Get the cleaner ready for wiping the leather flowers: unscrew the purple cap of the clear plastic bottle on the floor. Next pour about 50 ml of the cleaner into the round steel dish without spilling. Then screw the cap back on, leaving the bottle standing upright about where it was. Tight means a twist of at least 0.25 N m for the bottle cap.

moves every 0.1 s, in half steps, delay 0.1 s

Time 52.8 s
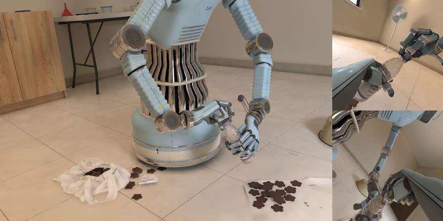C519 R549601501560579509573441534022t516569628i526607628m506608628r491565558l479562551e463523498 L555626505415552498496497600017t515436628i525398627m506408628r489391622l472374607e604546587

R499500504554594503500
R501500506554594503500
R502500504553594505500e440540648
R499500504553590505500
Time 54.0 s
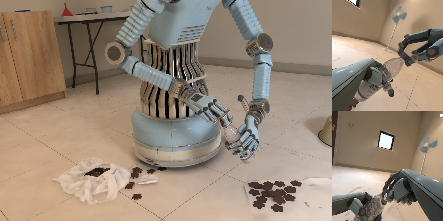C519 R549601502555583492529473408022t516569628i526607628m506608628r491565558l479562551e450538560 L555626505415552498496498600017t515437628i525398627m507408628r489391622l472374607e605546587

hold
hold
hold
hold
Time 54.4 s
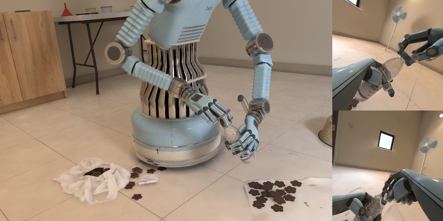C519 R549601502554584492529473408022t516569628i526607628m506608628r491565558l479562551e450538560 L555626505415552498496497600017t516437628i525398627m507408628r489392622l472374607e605546587

hold
hold
hold
hold
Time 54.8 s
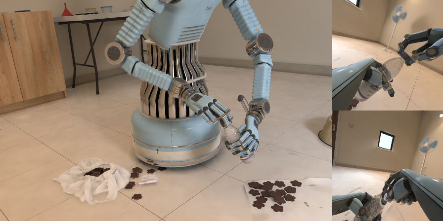C519 R549601502554584492529473408022t516569628i526607628m506608628r491565558l479562551e450538560 L555626505415552498496497600017t516437628i525398627m507408628r489392622l472374607e605546587

Rm500489498
Rt502512497i498491499m500491499 Lt502487497r500501500
Rt501506499i499496500m500497500 Lt502485497i498509498m499507498r500502500
Rt500499500i500501500m500501500
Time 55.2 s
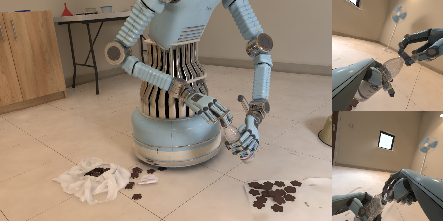C519 R549601502554584492529473408022t516569628i525607629m506608628r491565558l479562551e450538560 L555626505415553498496497600018t516438627i525398627m507408628r489392623l472374607e605546587

Rt500496500i500503500m500503500
R502502501500498500500t500496501i500505500m500504500
R502502501497496500500t500488499i500515499m500514499r500501504l500500502
R500500500497494500500t501492499i500517498m500517498r500500505l501499507
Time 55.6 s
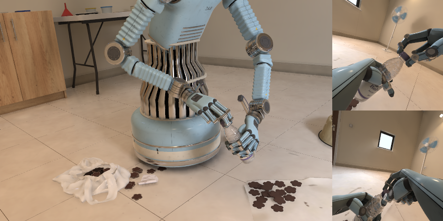C519 R549601502554584493530472409032t516564629i526612629m506612629r491565558l479562551e450538559 L554626505415552498496498600018t516437627i525398627m507408628r489392623l472374607e605546587

R498498499494488498500t501497499i500509499m500512499r500498510l501499505
R498498499488480499500t500499499i500500499m500501499r500499506l502497505
R498500499480464498500i500497500m500496500l501499504
R498502499469448495500i500498500r499500503l501499504
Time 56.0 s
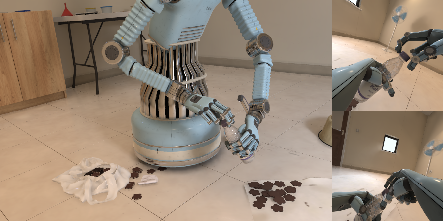C519 R549601502556583493541466416051t516557628i526623627m506625627r491564567l479560558e446535548 L555626504415552498496497600018t516437627i525398627m507408628r489392623l472374607e605546587

R500502497459430496500
R499500494452418496500r500500503l501501502
R497500493452412496500r500500502
R497498493451410497500r500500502l501501501
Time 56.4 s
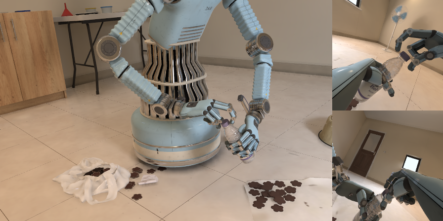C519 R549601502560580498574443464050t516556628i526622627m506622627r491564570l479560562e451527514 L555626505415553498496497600018t516437627i525398627m507408628r489392623l472374607e605546587

R499498494449408496500
R501500496449408496500
R502500494451410497500e590476417
R503496495451410497500
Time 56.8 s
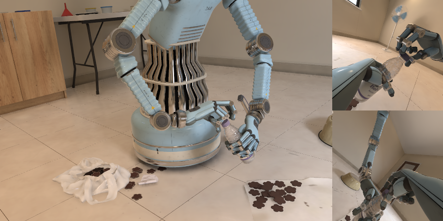C519 R548601501560579509571442540050t516556628i526622627m506622627r491563571l480560562e469522493 L555626505415553498496497600018t516437627i525398627m507408628r489392623l472374607e605546587

R503496495449410496500
R505496496449410496500
R507496497449410496500
R506494499449410496500
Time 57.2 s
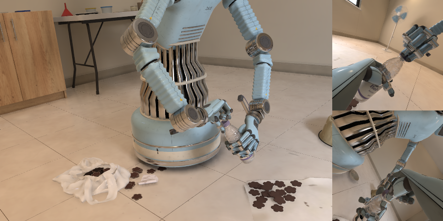C519 R548601501554582516530463588050t516556628i526622627m506622627r491563571l480560562e482517484 L555626505415552498496497600018t516437627i525398627m507408628r489392623l472374607e604546587

R507494500449410496500
R506494502449410496500 Lt500485498i499509499r500502499
R508494503450410494500
R508494506450410494500
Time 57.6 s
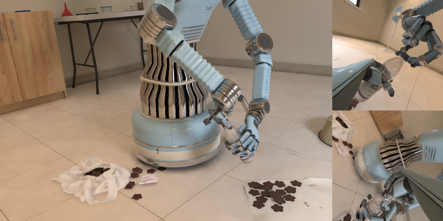C519 R549601500546588516464501593050t516556628i526622627m506622627r491563571l480560562e497508476 L555626505415552498496497600017t516436627i525398627m507408628r489392623l472374607e604546587

R507496507449410496500e571462486
R505496506449410496500
R504496508449410496500
R503496510449410496500
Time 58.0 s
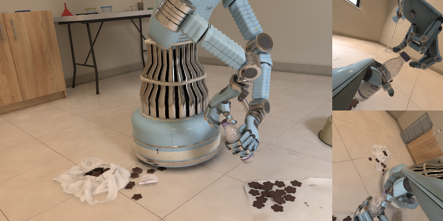C519 R549600500539592508413534534050t516556628i526622627m506622627r491563571l480560562e514499472 L555626505415552498496497600016t515435628i525398627m507408628r489393622l472374607e604546587

R503496510449410496500
R502498511451412497500
R502498511456422496500
R503498510465436498500
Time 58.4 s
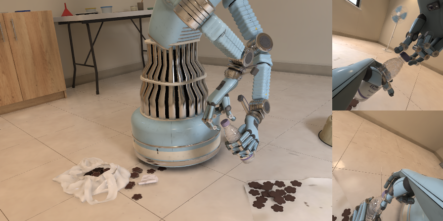C519 R549600501540592499416536460050t516556628i526622627m506622627r491563571l480560562e528503476 L555626505415552498496497600016t515435628i525398627m507408628r489393622l472374607e604546587

R500500507476456500500e541522521
R498500506484474499500
R499498504493488500500
hold
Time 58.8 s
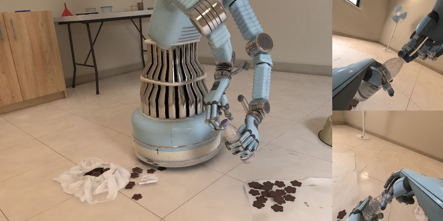C519 R550600502542591495432528432050t516556628i526622627m506622627r491563571l480560562e533506479 L555626505415553498496497600016t515435628i525398627m507408628r489393622l472374607e604546587

R500500503500500500500
hold
hold
hold
